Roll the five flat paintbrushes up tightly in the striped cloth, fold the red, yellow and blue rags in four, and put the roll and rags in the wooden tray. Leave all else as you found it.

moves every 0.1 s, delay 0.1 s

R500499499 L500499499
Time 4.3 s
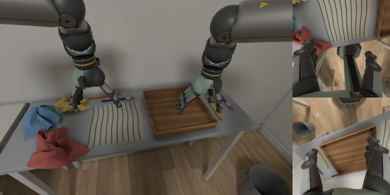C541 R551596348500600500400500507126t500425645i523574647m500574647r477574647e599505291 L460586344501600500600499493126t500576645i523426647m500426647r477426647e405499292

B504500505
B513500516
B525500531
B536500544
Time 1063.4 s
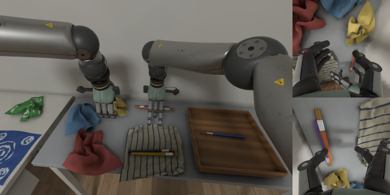C541 R512625374500600499493499400070t500456643i523600632m500543645r477603629e554533313 L466605358502596526508474596060t500540645i523462647m500462647r477462647e405513303

hold
hold
R504499499
R508499499
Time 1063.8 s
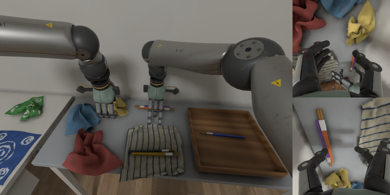C541 R512625375500600500493500400070t500456643i523600632m500543645r477603629e553533313 L466605358502596526508474596060t500540645i523462647m500462647r477462647e404513303

R514500498
R519500497e512496500
R524499497500501500500
R526499497
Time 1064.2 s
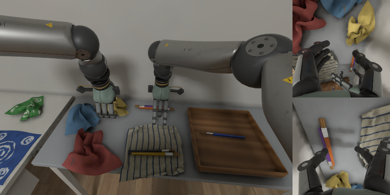C541 R518625375500600500493500400070t500456643i523600632m500543645r477603629e558532313 L466605358502597526508474596060t500540645i523462647m500462647r477462647e404513303

R527499497499500500500
R527500497
R528500497
R527501497
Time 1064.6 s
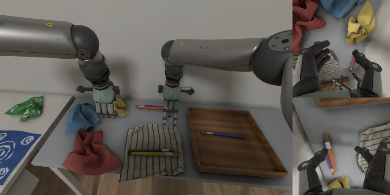C541 R530625375500600499492499400070t500456643i523600632m500543645r477603629e567530313 L466604358502596526508474596060t500540645i523462647m500462647r477462647e404513303

R525505498
R522511498
R516515499
R509516499
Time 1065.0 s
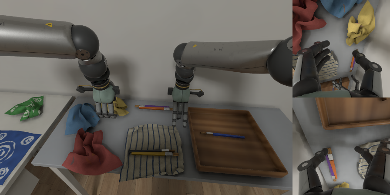C541 R540628374500600499492499400070t500456643i523600632m500543645r477603629e575530312 L466604358502596526508474596060t500540645i523462647m500462647r477462647e404513303

R503512499
R500508499
hold
hold
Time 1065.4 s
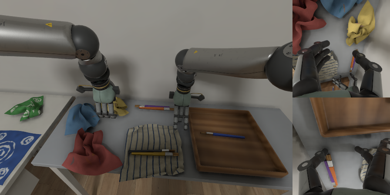C541 R541634374500600499492499400070t500456643i523600632m500543645r477603629e577534313 L466605358502596526508474596060t500540645i523462647m500462647r477462647e404513303

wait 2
R500499499
R498499499
R496499499499501500500
R494500499
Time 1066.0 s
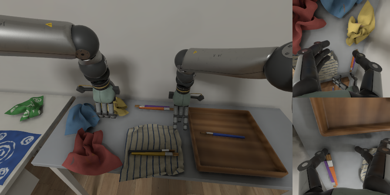C541 R540633375500600499492499400070t500456643i523600632m500543645r477603629e576534313 L466604358502596526508474596060t500540645i523462647m500462647r477462647e404513303

R492500499
R491499500
R491499500
R492500499
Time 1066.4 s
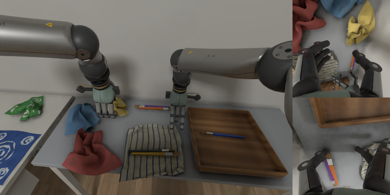C541 R537634375500600498492498400070t500456643i523600632m500543645r477603629e573535314 L466605358502596526508474596060t500540645i523462647m500462647r477462647e404513303

R492500499
R493499499
R496499499
R498499499
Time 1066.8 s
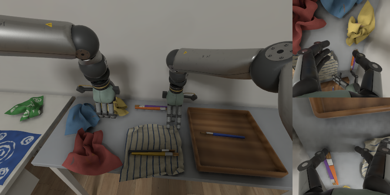C541 R533634375500600498492498400070t500456643i523600632m500543645r477603629e570535314 L466605358502596526508474596060t500540645i523462647m500462647r477462647e404513303

hold
hold
hold
R501497499
R502493499
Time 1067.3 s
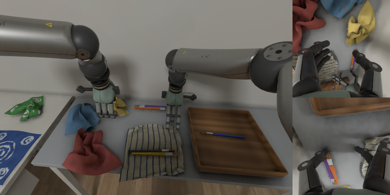C541 R533634375500600498492498400070t500456643i523600632m500543645r477603629e569535314 L466605358502596526508474596060t500540645i523462647m500462647r477462647e404513303

R501488501500499501500
R498485502501499503500
R490488505501500505500
R482495508501500507500
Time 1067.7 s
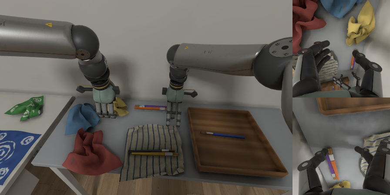C541 R532629376497600499492499400070t500456643i523600632m500543645r477603629e570533313 L466605358502596526508474596060t500540645i523462647m500462647r477462647e404513303

R477499510501500508500
R477499510501500508500
R477498509501500508500
R477498509501500508500
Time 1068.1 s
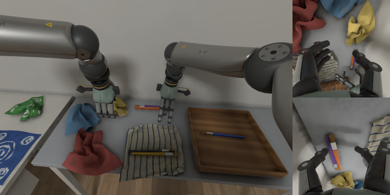C541 R522628381486599499493498400070t500456643i523600632m500543645r477603629e567536314 L466605358502596526508474596060t500540645i523462647m500462647r477462647e404513303

R477500508501500508500
R479504507501500506500
R483509505501500504500
R487513501
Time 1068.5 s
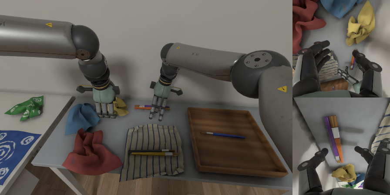C541 R512629385476597500493498400070t500456643i523600632m500543645r477603629e562540315 L466604358502596526508474596060t500540645i523462647m500462647r477462647e404513303

R494511500
R499506499
R501503498
hold
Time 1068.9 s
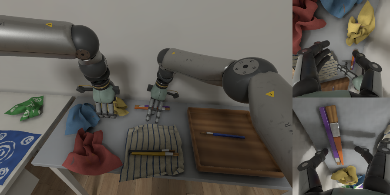C541 R509634385475597500493498400070t500456643i523600632m500543645r477603629e559544316 L466605358502596526508474596060t500540645i523462647m500462647r477462647e404513303

hold
hold
R501499497
R501499496
R501498493
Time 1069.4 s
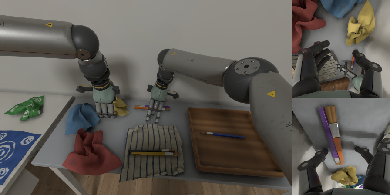C541 R509634385476597500493499400070t500456643i523600632m500543645r477603629e559544316 L466605358502596526508474596060t500540645i523462647m500462647r477462647e404513303

R500498491
R500499489
R500499488
R500499487
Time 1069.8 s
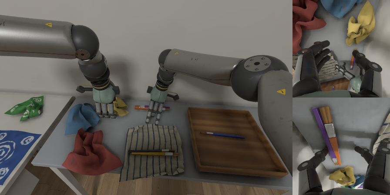C541 R509634381476597501493499400070t500456643i523600632m500543645r477603629e563543316 L466605358502596526508474596060t500540645i523462647m500462647r477462647e404513303

R500499488
R500499489
R500499490
R500499492
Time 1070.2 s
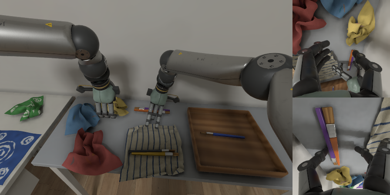C541 R509634377476597500493499400070t500456643i523600632m500543645r477603629e568542315 L466605358502596526508474596060t500540645i523462647m500462647r477462647e404513303

R500499495
hold
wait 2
R501498499t500503495i500503497m500496495
R501495500t500507491m500493491
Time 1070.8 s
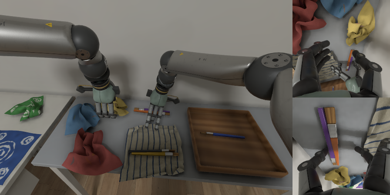C541 R509633376475597500493498400070t500456643i523600632m500543645r477603629e570541315 L466605358502596526508474596060t500540645i523462647m500462647r477462647e404513303

R501491502t500510487m500491487
R501489504500500499500t500510489m500491490
R501492504499500497500t500508493m500491494
R501496502499500495500m500496498
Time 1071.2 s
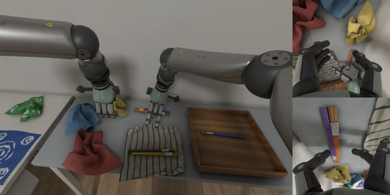C541 R509631377476597500493498400049t500466632i523599632m500532633r477603629e568540315 L466605358502596526508474596060t500540645i523462647m500462647r477462647e404513303

R501498501499500493500t500503499m500497499
R500498501499500493500t500500503
R500498502499500493500t500495506i500502498m500494498r500498502
R501499502499500493500t500501501i500504496m500499500r500499500
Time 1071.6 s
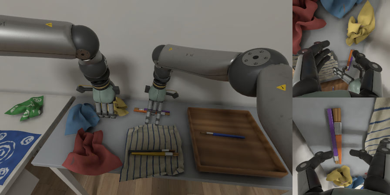C541 R509630378485599498493497400039t500471628i523599632m500527630r477603629e558539315 L466605358502596526508474596060t500540645i523462647m500462647r477462647e404513303

R501499502499500494500i500504496
R502499502499500494500i500504496r500501499
R502499502499500494500t500502499r500502498
R501499501500500495500
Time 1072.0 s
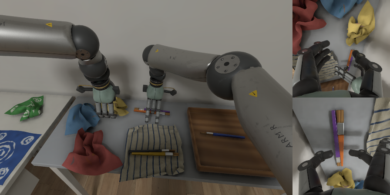C541 R509629380494600497493496400038t500471630i523598633m500526630r477599632e546541314 L466605358502596526508474596060t500540645i523462647m500462647r477462647e404513303

R500499500500500497500r500504496
R501499499500500498500i500504496r500504496
hold
hold
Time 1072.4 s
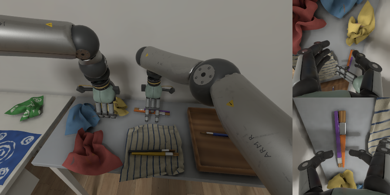C541 R509629381500600496493496400037t500472629i523598633m500526630r477599632e538543312 L466605358502596526508474596060t500540645i523462647m500462647r477462647e405513303

hold
Ri500504496
hold
R502500496
hold
R502499497i500504496
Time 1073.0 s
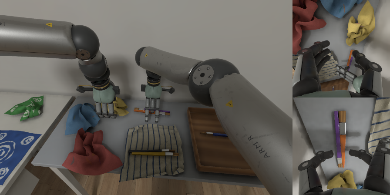C541 R509629381500600496493496400037t500472629i523598633m500526630r477599633e539543312 L466605358502596526508474596060t500540645i523462647m500462647r477462647e405513303

hold
hold
R501501498499501500500
R501504499499502500500
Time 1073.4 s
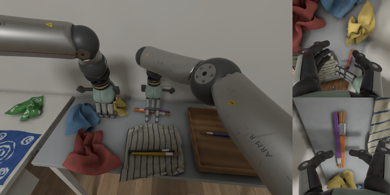C541 R509629381500600496492496400037t500472629i523597634m500526630r477599633e539543312 L466605358502596526508474596060t500540645i523462647m500462647r477462647e405513303

R500508499499503500500i500504496
R500510499499504500500
R500512499500503500500e496511500
R501511499e501506502
